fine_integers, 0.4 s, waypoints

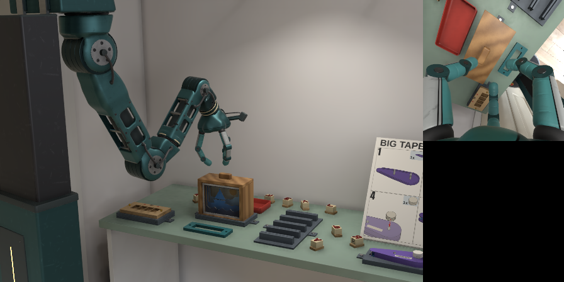R 507 -42 198, 6 -12 -99, -98 -22 -3, 52, tips 0 -39 152, 28 16 152, -28 16 152. Camera -788 -1144 642, 73 64 -22, 65 -76 -2
50693,-4154,19754,23991,-19315,1907,5229,0,-3893,15241,2798,1615,15191,-2779,1605,15175

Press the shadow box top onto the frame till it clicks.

47445,-3936,23323,23942,-19294,1848,4865,0,-3269,15243,2859,1635,15203,-2870,1641,15194
